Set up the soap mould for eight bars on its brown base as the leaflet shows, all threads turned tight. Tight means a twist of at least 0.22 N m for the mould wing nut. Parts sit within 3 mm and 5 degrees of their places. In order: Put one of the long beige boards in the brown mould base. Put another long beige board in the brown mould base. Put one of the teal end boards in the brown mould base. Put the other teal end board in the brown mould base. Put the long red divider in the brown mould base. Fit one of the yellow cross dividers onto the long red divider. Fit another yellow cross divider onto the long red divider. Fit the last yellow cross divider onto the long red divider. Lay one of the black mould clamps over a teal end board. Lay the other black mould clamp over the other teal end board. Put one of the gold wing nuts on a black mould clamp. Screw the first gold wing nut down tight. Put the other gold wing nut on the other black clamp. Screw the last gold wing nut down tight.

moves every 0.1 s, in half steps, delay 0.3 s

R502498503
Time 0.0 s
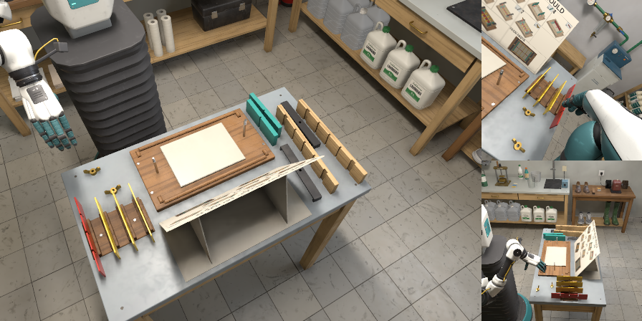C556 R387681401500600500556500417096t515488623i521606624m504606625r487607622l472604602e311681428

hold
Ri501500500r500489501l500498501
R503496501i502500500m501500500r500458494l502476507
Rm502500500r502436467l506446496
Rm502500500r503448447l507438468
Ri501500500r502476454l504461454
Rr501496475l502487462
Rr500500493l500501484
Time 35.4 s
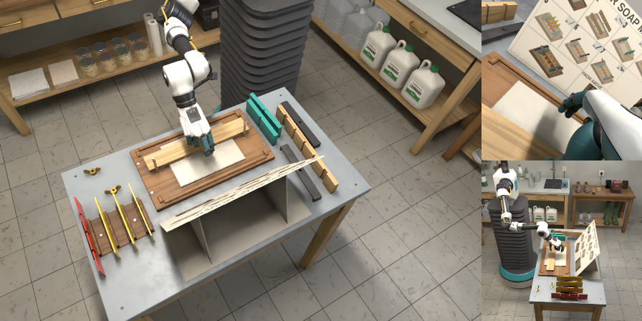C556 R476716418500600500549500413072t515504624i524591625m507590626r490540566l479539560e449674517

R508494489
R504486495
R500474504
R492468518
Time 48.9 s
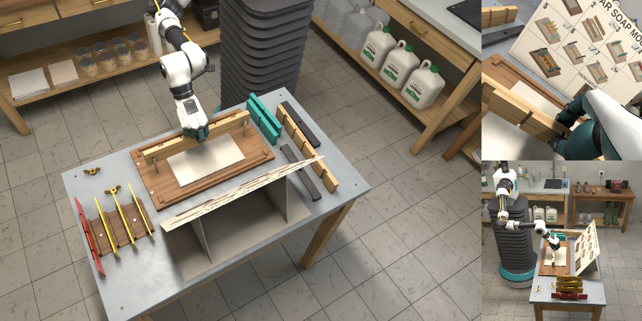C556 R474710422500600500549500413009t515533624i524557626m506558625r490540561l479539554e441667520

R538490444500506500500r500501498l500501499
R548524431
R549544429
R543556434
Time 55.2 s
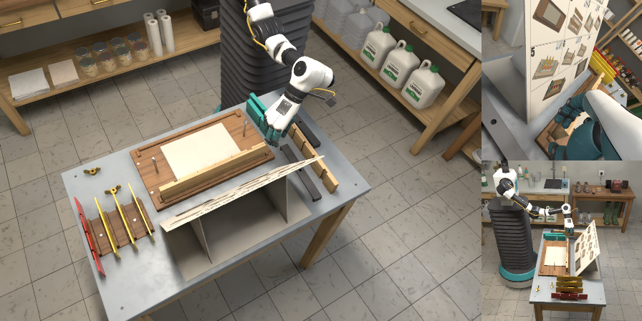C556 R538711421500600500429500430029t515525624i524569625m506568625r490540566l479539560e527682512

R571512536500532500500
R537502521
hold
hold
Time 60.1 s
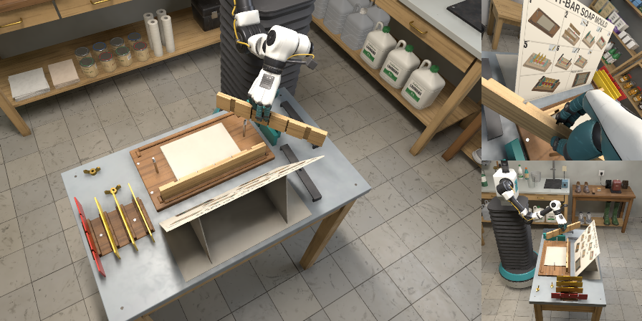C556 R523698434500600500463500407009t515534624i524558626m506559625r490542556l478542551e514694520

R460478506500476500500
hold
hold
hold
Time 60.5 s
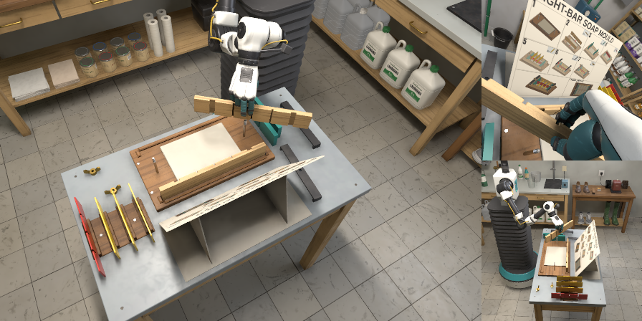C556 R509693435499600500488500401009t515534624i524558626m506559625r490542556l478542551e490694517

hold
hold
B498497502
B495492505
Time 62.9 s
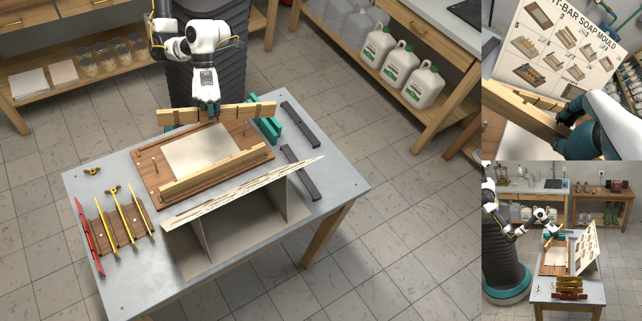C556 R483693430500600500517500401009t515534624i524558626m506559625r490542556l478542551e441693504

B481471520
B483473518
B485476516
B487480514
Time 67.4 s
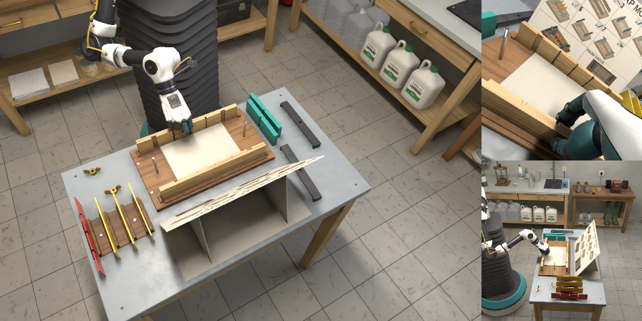C556 R460722438503600502548500412009t515534624i524558626m506559625r490543556l478542551e383696503

hold
hold
Rt501512496i499492497m500495498
Rt500499500i500499500m500499500
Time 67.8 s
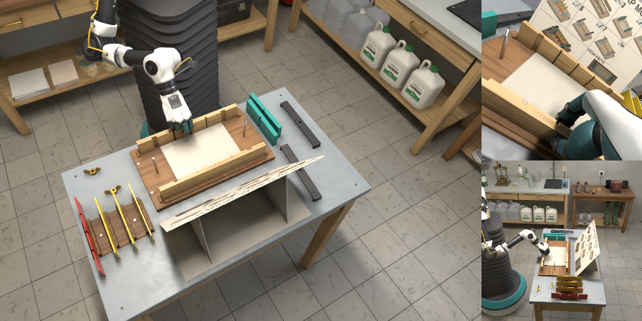C556 R460723438503600502548500412009t515534624i524558626m506559625r490543556l478542551e384696504

Rt500498500i500502500m500502500
Rt500496500i500505500m500504500
Rt500492500i500511499m500509500r500499502l500499501
Rm500509500r501497503l501497503
Rt500496500i500506499m500506500r500498506l501498505
Ri500501500m500502500r500499504
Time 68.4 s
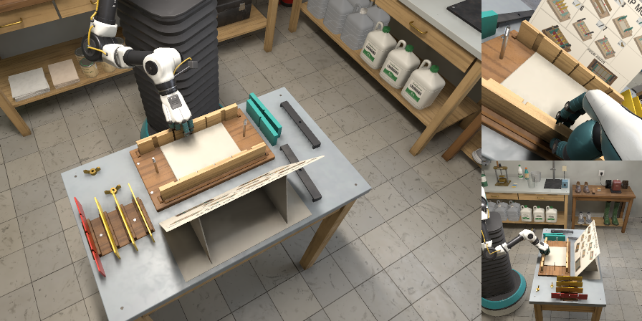C556 R460723438503600502548500412016t515530624i524561626m506561625r490543556l478542551e384696504

Rr500500503l500500502
Rr500500502l500500502
R503478501r500500502
R508446502497500504500r500500502
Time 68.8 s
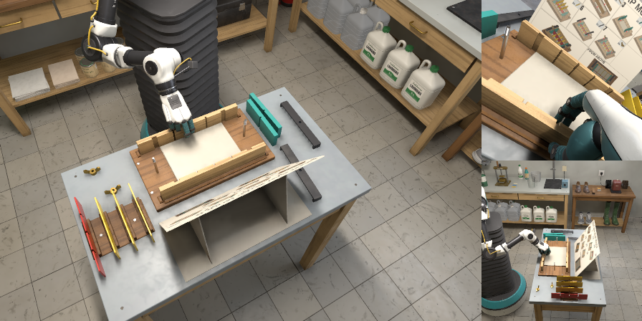C556 R460723438503600502548500412029t515525624i524569625m506569625r490540561l479539556e384696504

R526426501r500500502l501500502
R553428500497498504500r500500502
R580446499497498504500r500500502
R600466499l500500501
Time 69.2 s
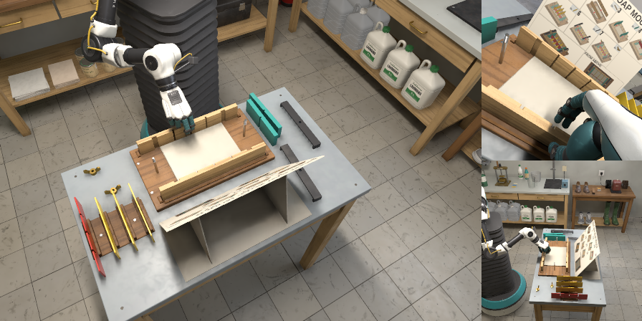C556 R461717438502600501548500412029t515525624i524568625m506569625r490540563l478539557e384695502

R610482500r500500501
R613486501500498500500
R611490502
R610492500498498501500
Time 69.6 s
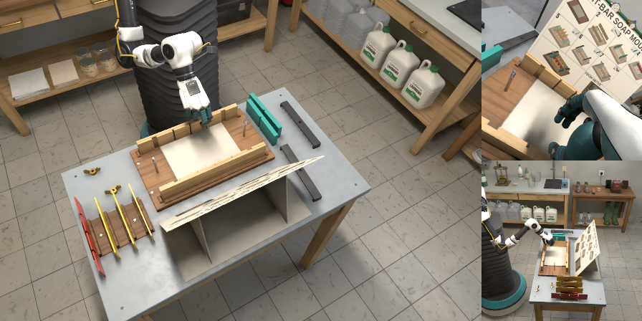C556 R477708438501600500549500413029t515525624i524568625m506569625r490540565l479539559e411701504

R609496498498498501500
R611498497
R610506495499498498500
R610510495
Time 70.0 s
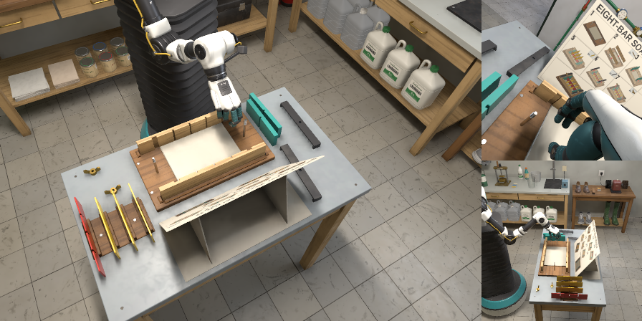C556 R500706437500600501550501413029t515525624i524568625m506569625r490540566l479539559e439698509

R608516492499498498500
R608520492
R601522491499498498500
R592520492
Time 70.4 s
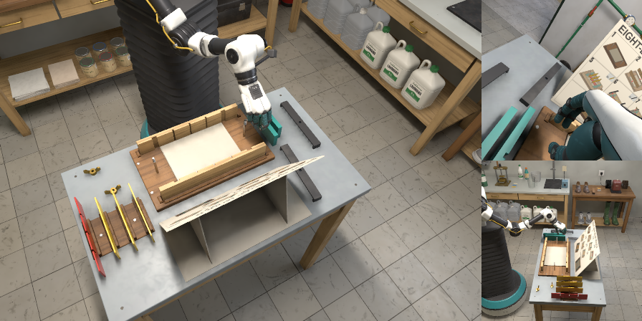C556 R523708436500600501551501414029t515525624i524568625m506569625r490540566l479539559e457688510

R569514493
R536506498498500497500
hold
R497498502499500498500
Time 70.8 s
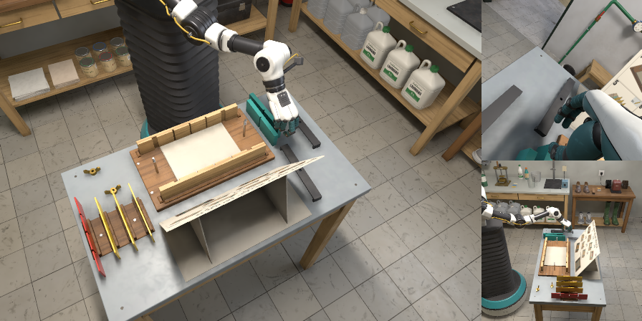C556 R543713434499600501553501415029t515525624i524568625m506569625r490540566l479539559e470674508

hold
hold
hold
hold
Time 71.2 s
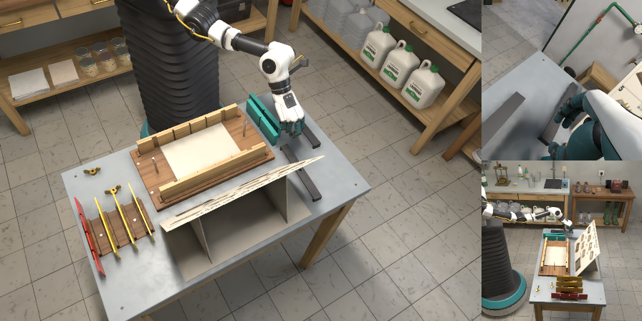C556 R545714433500600500553500415029t515525624i524568625m506569625r490540566l479539559e472670507

hold
R496496505
hold
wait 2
R501522502
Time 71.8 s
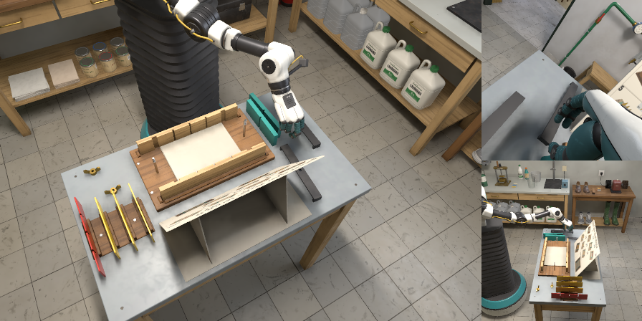C556 R545714433500600500553500415029t515525624i524568625m506569625r490540566l479539559e472670507

R500546500
R496552505
R493538508
R490520519
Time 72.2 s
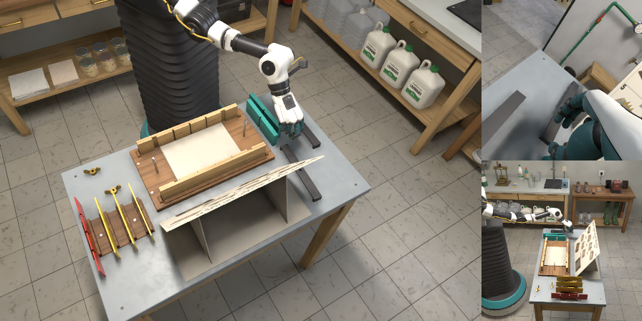C556 R545717433500600501553500415029t515525624i524568625m506569625r490540566l479539559e472670507

R485504527
R483498530
R481498531
R483496530
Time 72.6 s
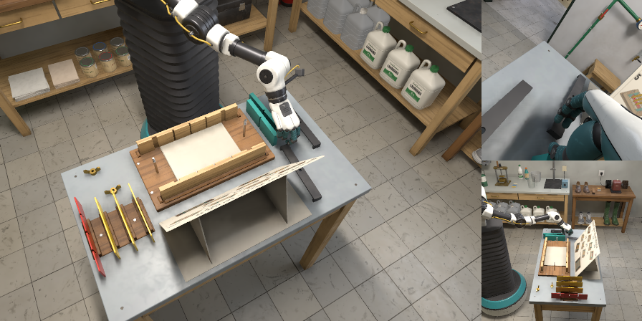C556 R544724435501600500553500415028t515525624i524568625m506569625r490540566l479539559e471673508

R483496530
R483496530
R483498530
R484498529
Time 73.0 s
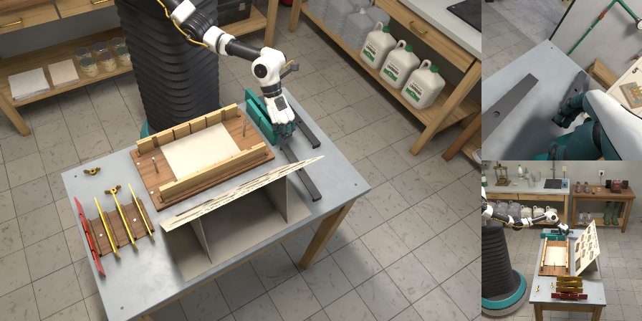C556 R540724441501600500553500415028t515525624i524568625m506569625r490540566l479539559e467681513

R485496527
R492482514
R499468503
R503448496
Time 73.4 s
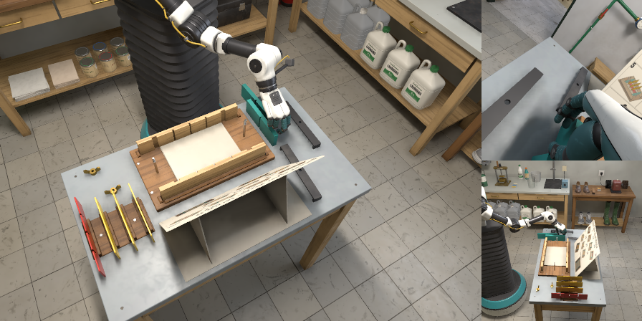C556 R537724446501600500553500415028t515525624i524568625m506569625r490540566l479539559e464686518

R502440499
R501454502
hold
hold
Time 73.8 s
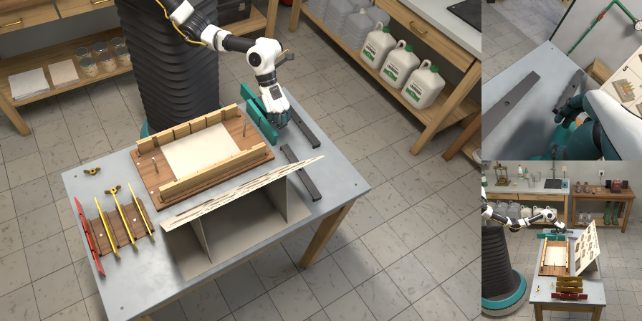C556 R537717447501600500552500415028t515525624i524568625m506569625r490540566l479539559e465686519

R501496502
hold
R496496509498492501500
R488498520498476501500
R483500530500464500500
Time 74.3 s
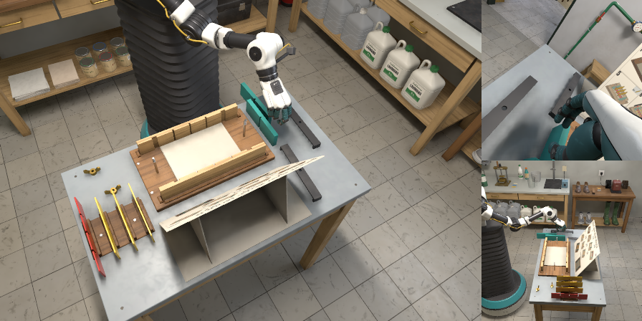C556 R537714447500600501553500415028t515525624i524568625m506569625r490540566l479539559e466685519

R480498534500460500500
R480498534500460500500
R480498534500458500500
R480500534500458500500
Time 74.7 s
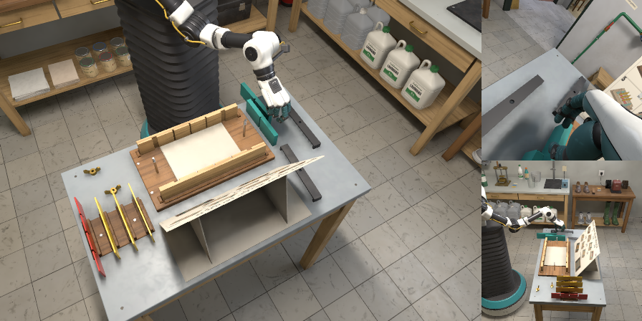C556 R535714450500600500564500423028t515525624i524568625m506569625r490540566l479539559e463687520

R482500533500460500500
R482498533500460500500
R482498533502460499500
R483498530502460499500
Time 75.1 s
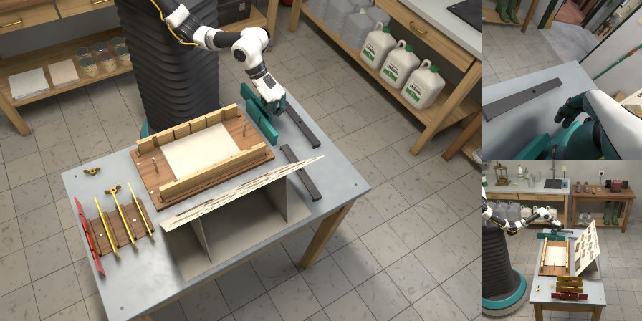C556 R531714456500600500583500445028t515525624i524568625m506569625r490540566l479539559e458692522

R481500531501460502500
R483498530500460500500
R483496530500460500500
R483498530500460500500
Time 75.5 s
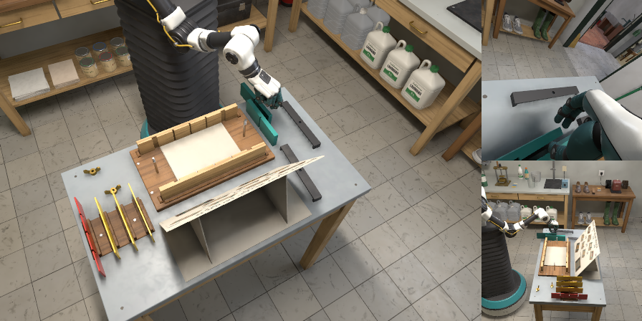C556 R527715462501600500595499470028t515525624i524568625m506569625r490540566l479539559e454695522

R481498531503460501500
R483498530503460501500
R483496530500460500500
R483498530500460500500
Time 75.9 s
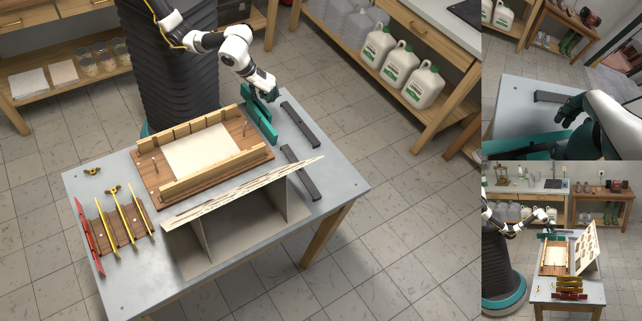C556 R524715468500600499600500498028t515525624i524568625m506569625r490540566l479539559e451696520

R483498530500460500500
R483498530502460499500
R483498530500460500500
R484498525501470502500
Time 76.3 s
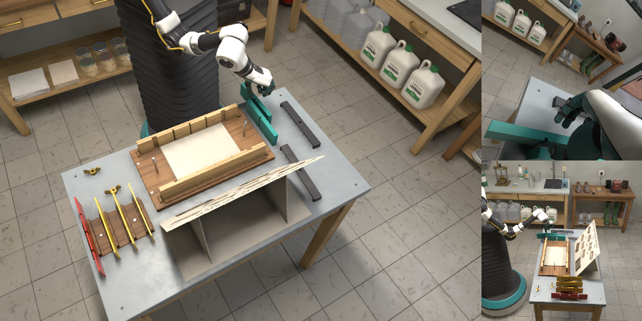C556 R520715474500600500596500526028t515525624i524568625m506569625r490540566l479539559e449697518

R493496516500484500500
R498496505
hold
hold
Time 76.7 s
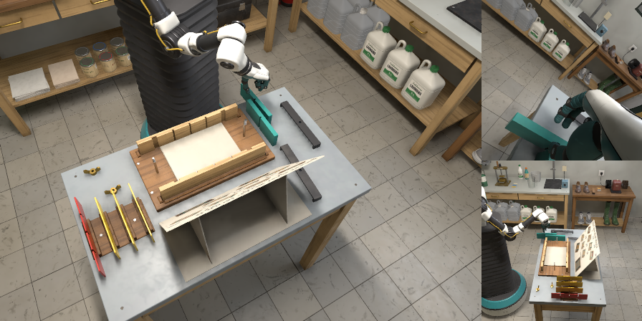C556 R517715479500600500586500551028t515525624i524568625m506569625r490540566l479539559e448697517

R499520503501500502500
R499542503
R499552503
R499544503
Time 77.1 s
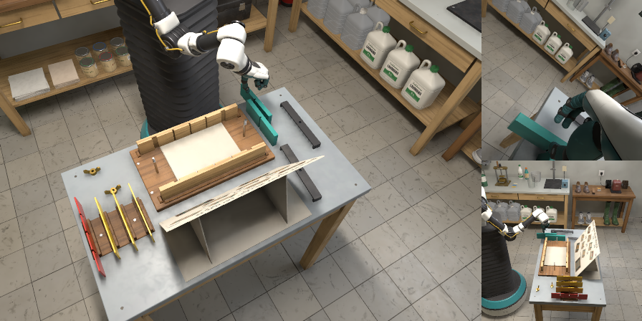C556 R517715480501600500585500552028t515525624i524568625m506569625r490540566l479539559e448697517

R497526504
hold
hold
hold
